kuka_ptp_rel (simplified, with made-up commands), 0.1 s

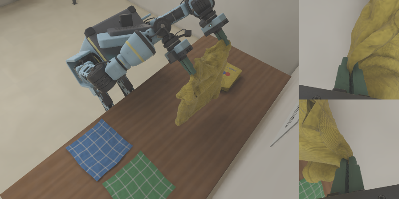R joints 158 18 -74 79 69 -95 -32, 607 -80 1286, 83 0 -56, 56 0 83, 2. L joints 168 33 -91 86 -97 83 -37, 610 182 1282, 82 -1 -58, -58 -1 -82, 3. Torso joints 315. Base. Camera 879 -669 1903, -39 47 -79, 74 67 4

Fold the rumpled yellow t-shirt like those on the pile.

R: PTP_REL {A1 -0.65, A2 -0.22, A3 -0.43, A4 -2.20, A5 -0.63, A6 1.56, A7 -1.70}
R: GRIP(3.5)
L: PTP_REL {A1 -2.65, A2 -1.18, A3 2.17, A4 -1.72, A5 -2.94, A6 -0.13, A7 -0.69}
L: GRIP(0.0)
